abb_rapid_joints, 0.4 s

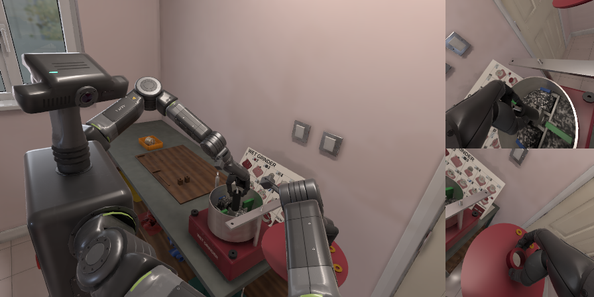R joints 126 76 -111 121 78 -71 47, 426 -326 341, 0 0 -100, 100 1 0, 41, tips 16 17 124, 24 73 125, 7 74 125, -10 43 56, -22 42 51. L joints 119 22 -125 102 81 -36 55, 499 18 257, 0 0 -100, -84 55 0, 15, tips 15 -26 124, 15 -66 125, 7 -45 62, -10 -43 56, -22 -42 51. Torso joints 381. Base. Camera -46 -549 812, 56 71 -43, 80 -59 8
T_ROB_R: MoveAbsJ [126.3,75.9,-111.4,121.5,77.9,-71.4,47.1], vmax, fine, tool0;
T_ROB_R: g_MoveTo 41.3;
T_ROB_R: Set_thumb [16.1,17.0,124.4];
T_ROB_R: Set_index [23.9,72.8,125.3];
T_ROB_R: Set_middle [6.7,73.8,125.4];
T_ROB_R: Set_ring [-10.4,43.0,56.1];
T_ROB_R: Set_little [-22.0,42.0,50.5];
T_ROB_L: MoveAbsJ [118.7,22.3,-125.5,101.7,80.6,-35.7,54.6], vmax, fine, tool0;
T_ROB_L: g_MoveTo 14.7;
T_ROB_L: Set_thumb [14.6,-25.8,124.1];
T_ROB_L: Set_index [14.9,-66.0,124.9];
T_ROB_L: Set_middle [6.8,-44.8,62.4];
T_ROB_L: Set_ring [-10.2,-42.7,56.0];
T_ROB_L: Set_little [-21.9,-42.0,51.1];
Set_torso [381.1];
Set_base [0.0,0.0,0.0];

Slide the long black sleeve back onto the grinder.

T_ROB_R: MoveAbsJ [126.3,76.0,-111.3,121.5,77.9,-71.4,47.0], vmax, fine, tool0;
T_ROB_R: g_MoveTo 26.3;
T_ROB_R: Set_thumb [19.0,47.0,116.4];
T_ROB_R: Set_index [21.1,56.9,121.6];
T_ROB_R: Set_middle [5.8,59.0,120.4];
T_ROB_R: Set_ring [-10.6,43.2,56.1];
T_ROB_R: Set_little [-21.5,42.1,50.3];
T_ROB_L: MoveAbsJ [118.0,22.1,-125.6,101.4,80.2,-35.2,54.3], vmax, fine, tool0;
T_ROB_L: g_MoveTo 16.7;
T_ROB_L: Set_thumb [14.1,-23.7,124.2];
T_ROB_L: Set_index [14.8,-67.3,125.1];
T_ROB_L: Set_middle [6.7,-44.9,62.4];
T_ROB_L: Set_ring [-10.6,-42.2,55.8];
T_ROB_L: Set_little [-21.5,-42.0,50.9];
Set_base [0.0,0.2,0.0];
